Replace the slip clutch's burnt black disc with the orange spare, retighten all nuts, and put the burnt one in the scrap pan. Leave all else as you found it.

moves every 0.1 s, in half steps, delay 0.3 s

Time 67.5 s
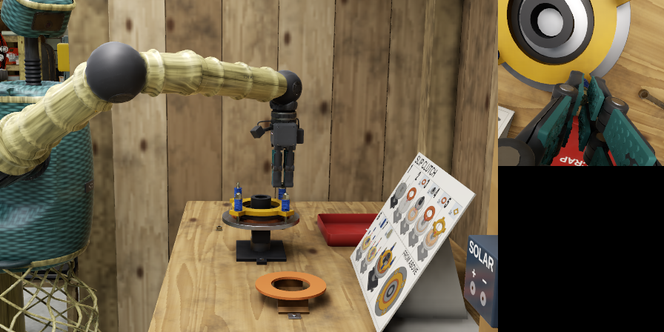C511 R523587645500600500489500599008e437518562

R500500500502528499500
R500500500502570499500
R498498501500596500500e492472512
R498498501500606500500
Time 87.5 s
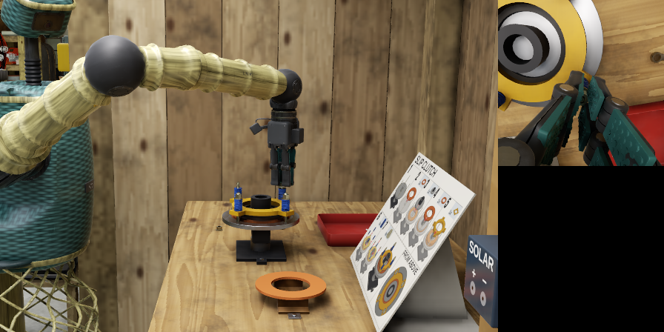C511 R523586645500600500534500594008e436514564

R500496503500478500500
hold
hold
R500502500500502500500
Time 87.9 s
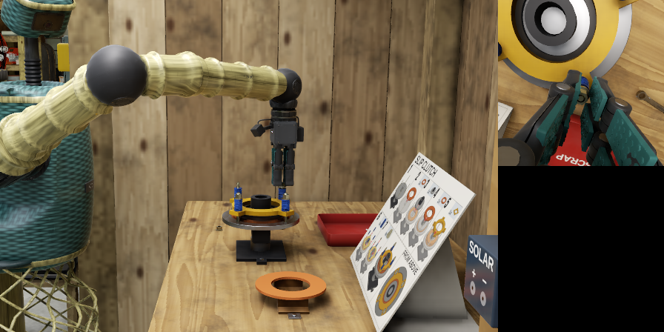C511 R523586645500600500485500599022e437519562

R500500500500534500500e500498500
R500500500500578500500
R498500501500602500500e492472512
R500498503500606500500
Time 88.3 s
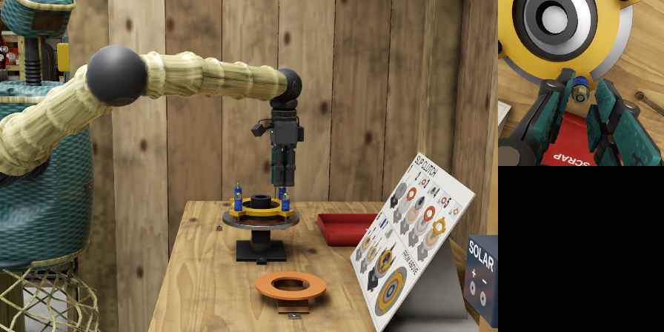C511 R523586645500600500488500599025e437519562

R498498501500606500500e491468514
R500498500500606500500
R500500500500606500500e489466518
R501498502499606498500
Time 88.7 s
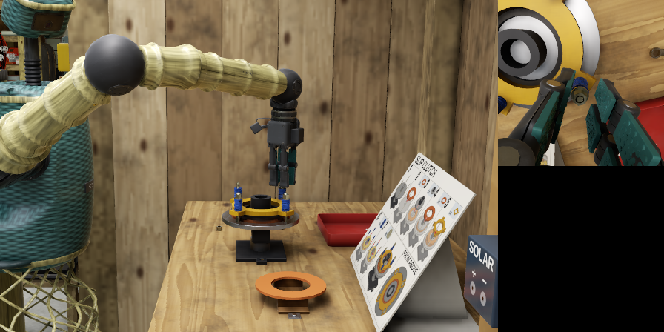C511 R523586645500600500558500581025e436514564

R498498501499606498500e489462523
R498498501500608500500
R498500501500610500500e488460529
R500500500500610500500
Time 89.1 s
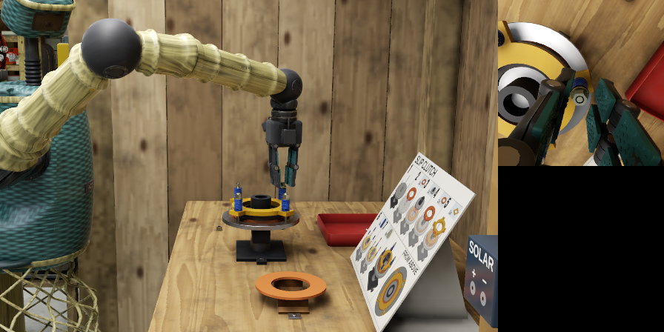C511 R523586645500600500599500516025e434506568

R500500500500610500500e488456535
R500498500500612500500
R500498500500616500500e487452546
R498500501499618498500e485454550
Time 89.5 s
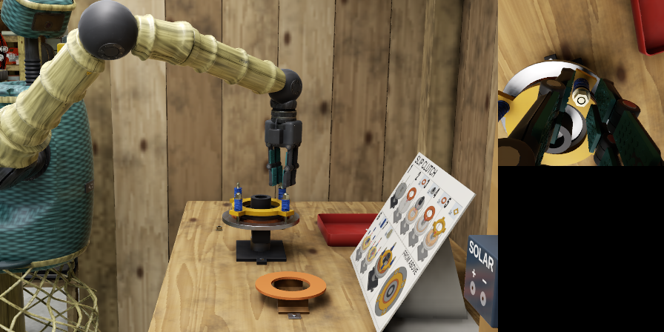C511 R523586645500600500579500439025e431497575

R498500501497618500500
R498498501500616500500e486450563
R501498502500616500500
R500500500500616500500e487456570
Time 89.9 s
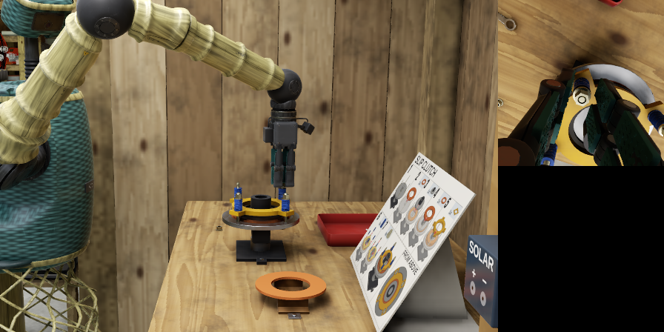C511 R523586645500600500505500400025e428487584

R500500500500618500500
R498498501500616500500e488460580
R498498501497616500500
R500500500498616501500e491468590
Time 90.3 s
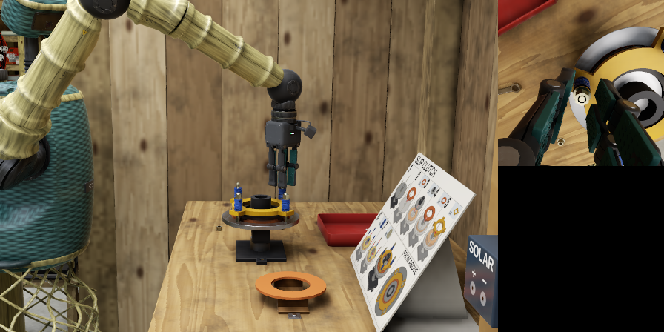C511 R523586645500600500426500432025e425477599

R501500502500612500500
R500500500499576498500e493486559
R500498500499532498500
R499498498500506500500
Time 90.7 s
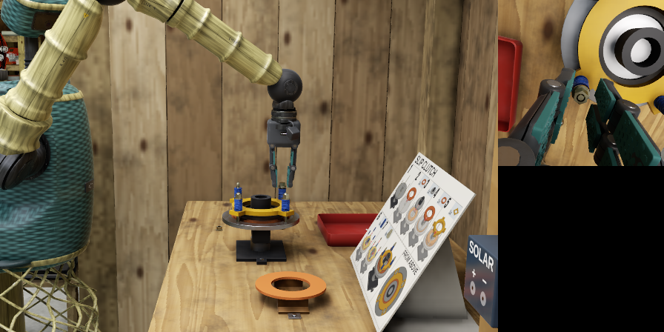C511 R523586645499600500401499513025e423469617

R499500498
hold
R500500503
R500500500500500500475
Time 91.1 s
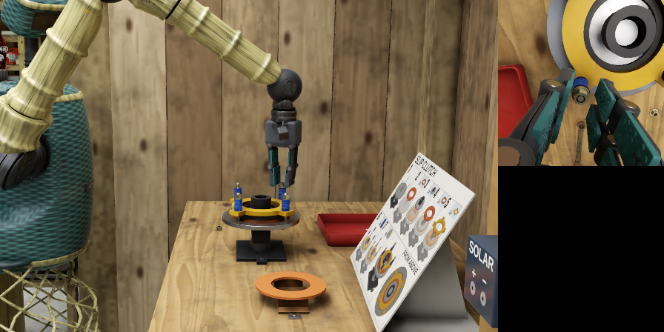C511 R523586645500600500407500536025e422467625

R500500500
hold
hold
hold
